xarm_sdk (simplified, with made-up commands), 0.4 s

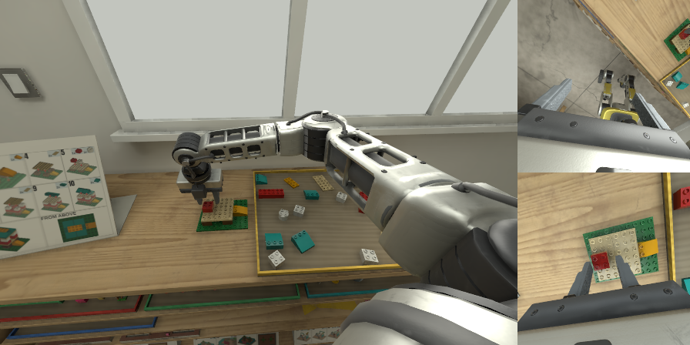R 532 -131 77, 21 -12 -97, -49 -87 0, 43. L 338 221 397, 0 0 -100, 0 -100 0, 110. Base. Head -33 35. Camera 114 -48 459, 69 -45 -57, -54 -84 0
right.set_servo_cartesian([531.8, -130.8, 77.0, -179.9, -14.2, -29.5])
right.set_gripper_position(329)
left.set_servo_cartesian([338.0, 221.3, 397.0, 180.0, -0.1, 0.0])
left.set_gripper_position(850)
base.move(0.0, 0.0, 0.0)
head.move(-33.0, 35.0)

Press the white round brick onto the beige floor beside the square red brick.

right.set_servo_cartesian([484.7, -199.5, 90.5, -179.9, -9.6, -36.9])
right.set_gripper_position(375)
left.set_servo_cartesian([337.8, 220.9, 397.1, 180.0, -0.1, 0.0])
